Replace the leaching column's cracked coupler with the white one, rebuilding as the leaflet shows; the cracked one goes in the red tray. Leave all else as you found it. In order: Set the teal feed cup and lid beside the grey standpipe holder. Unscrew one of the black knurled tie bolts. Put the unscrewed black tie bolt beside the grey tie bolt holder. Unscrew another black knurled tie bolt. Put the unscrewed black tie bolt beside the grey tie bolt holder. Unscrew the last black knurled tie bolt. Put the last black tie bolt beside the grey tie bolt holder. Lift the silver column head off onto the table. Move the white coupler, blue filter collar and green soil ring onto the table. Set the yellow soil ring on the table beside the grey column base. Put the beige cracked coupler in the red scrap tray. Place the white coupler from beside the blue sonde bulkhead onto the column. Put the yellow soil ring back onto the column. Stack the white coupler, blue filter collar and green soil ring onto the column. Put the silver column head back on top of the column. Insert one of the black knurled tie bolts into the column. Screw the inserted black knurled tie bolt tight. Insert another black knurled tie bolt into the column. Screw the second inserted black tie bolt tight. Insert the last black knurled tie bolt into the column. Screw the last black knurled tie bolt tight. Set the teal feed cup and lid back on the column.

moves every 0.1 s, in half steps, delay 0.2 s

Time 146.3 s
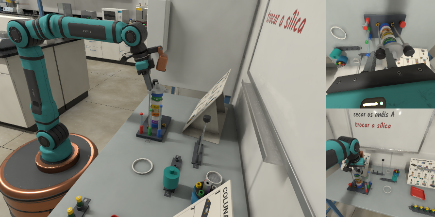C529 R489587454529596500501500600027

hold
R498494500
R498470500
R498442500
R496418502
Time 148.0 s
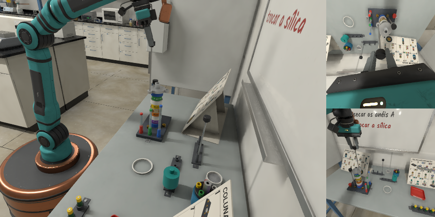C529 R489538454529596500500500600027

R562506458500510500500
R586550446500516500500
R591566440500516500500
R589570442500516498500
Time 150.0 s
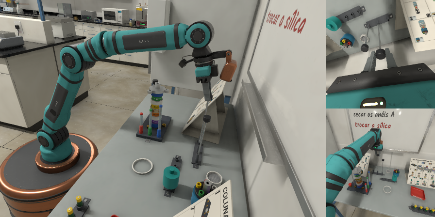C529 R547579416528596490534500594027

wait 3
R499496503
hold
hold
R497498503
R497502503
R499508503
R499510503
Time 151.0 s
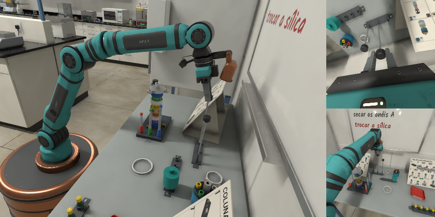C529 R547579416527596490534500594027

R499512503
R497510503
R499510503
R499510503
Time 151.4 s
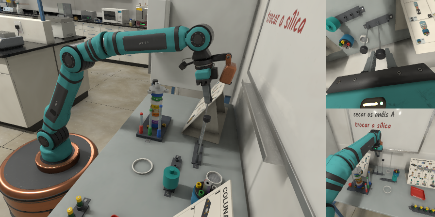C529 R547582416527596490534500594027

R499510503
R497510503
R496510501
R496512501
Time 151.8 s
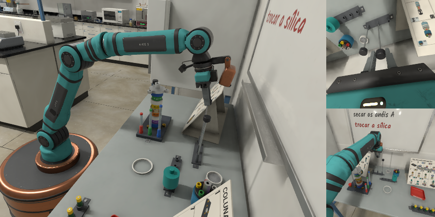C529 R547584416528596490534501594027

R499512503
R499510503
R499510503
R499510503
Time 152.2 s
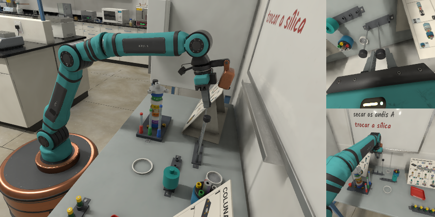C529 R547587416528596490534500594027

R497512503
R497512503
R497510503
R498510501
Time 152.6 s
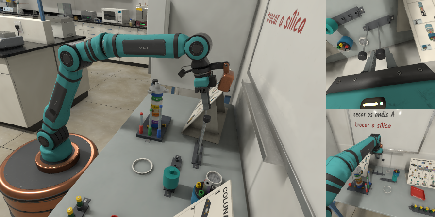C529 R547589416527596489534501594027

R498510501
R498512501
R499510503
R499510503
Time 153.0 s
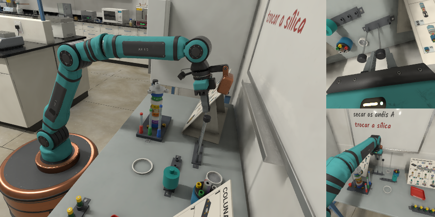C529 R547592416527596490534500594027

R499506503
hold
R499496503
hold
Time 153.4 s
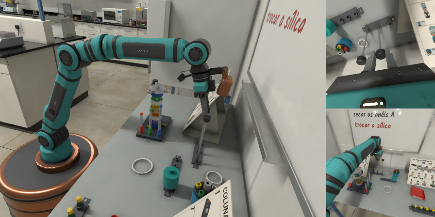C529 R547593416528596490534500594027

hold
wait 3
R496498501500500500516
hold
hold
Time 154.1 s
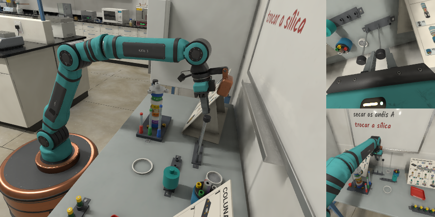C529 R547593416527596490534500594027

R499496503
R499490503
R499462503
R494432506502504499500
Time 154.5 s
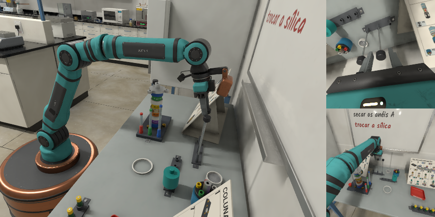C529 R547593416527596490534500594043

R480412520504520501500
R464414537511540500500
R449436555515568500500
R438458568521588501497
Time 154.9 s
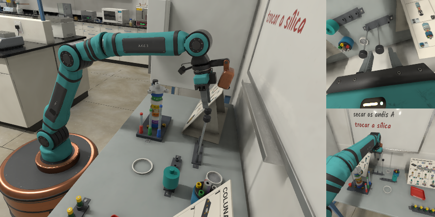C529 R546584417527596490537499593043

R429476578524600501500
R423484583525602502500
R422488584527604502500
R421488583526604504500
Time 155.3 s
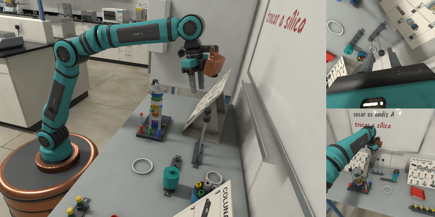C529 R536575428522597489576490564040

R423488584525606503500
R422486585520606504500
R422486584516606506500
R422486585513606508500
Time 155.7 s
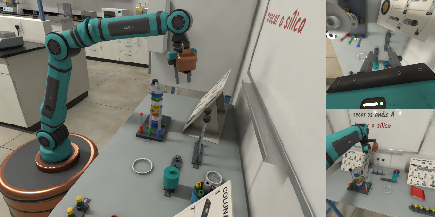C529 R522574443515599493599485502040

R422488583513606508500
R423490581513606507497
R425494580512606509500
R433504572512600508500
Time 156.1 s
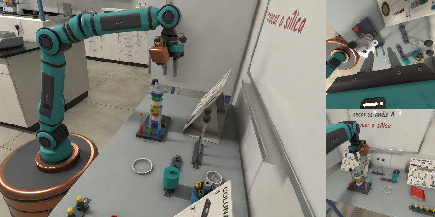C529 R509572458508600495579491439040

R447520558510576507500
R461540542507550503500
R478560524503524503500
R489570512
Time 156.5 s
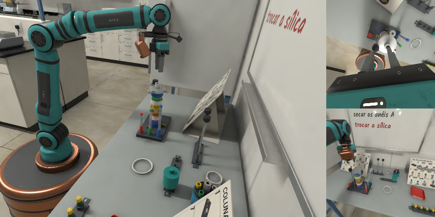C529 R497572471501600498530498405037

R495570503
R496560501
R498538502
hold
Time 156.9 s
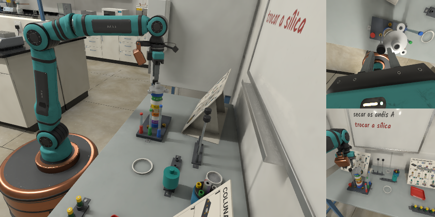C529 R494584474500600500520500402037

R498500500
hold
hold
hold
hold
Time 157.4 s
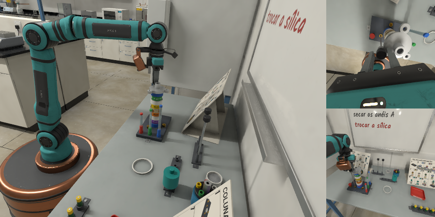C529 R494589474500600500520500402037

R498498498
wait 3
R498498500500500498482
hold
hold
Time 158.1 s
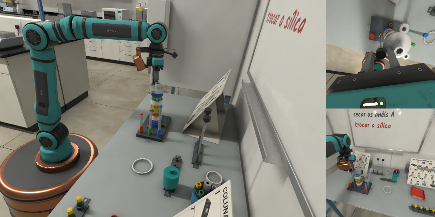C529 R494589474500600500520500402037

R498498502500500500500
R498498502500490500500
R498498502500452500500
R498498502500408500500
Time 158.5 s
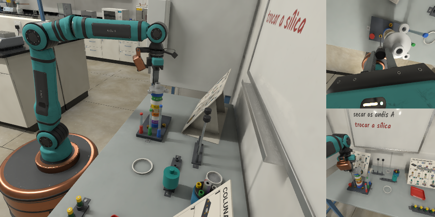C529 R494589474500600500520500402027

R498498501500378500500
R497498501500370500500
R497498500500370500500
R497498500500370500500
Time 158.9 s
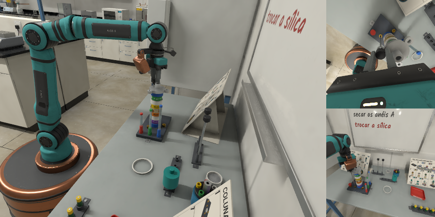C529 R494589474500600500568500427027

R498498501500370500500
R496498501500370500500
R496498500500370500500
R498498502500370500500
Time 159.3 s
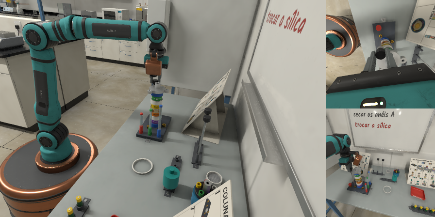C529 R494589474500600500600500499027

R498498501500372500500
R497498501500372500500
R497498500500372500500
R497498500500370500500
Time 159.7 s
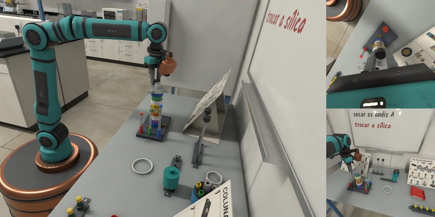C529 R494589474500600500570500571027

R496498502500370500500
R496498501500370500500
R496498500500372500500
R496498501500372500500
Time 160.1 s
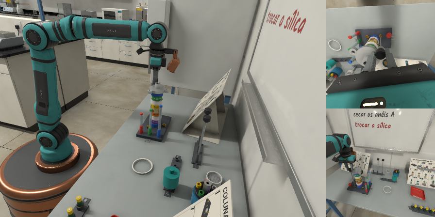C529 R494589474500600500497500600027

R497498501500370500500
R497498501500370500500
R497498500500370500500
R497498500500372500500
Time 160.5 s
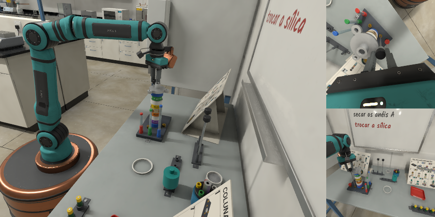C529 R494589474500600500426500567027

R498498501500372500500
R496498501500372500500
R498498500500370500500
R498498502500370500500
